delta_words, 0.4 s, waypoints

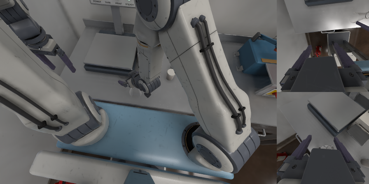R -63 577 368, -43 72 55, 79 0 61, 80. L -315 421 316, 0 100 0, 99 0 -16, 80. Camera 755, 0 90 44, 100 0 0

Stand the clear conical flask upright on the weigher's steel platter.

R right 36 down 45 away 7 cw 4 L right 0
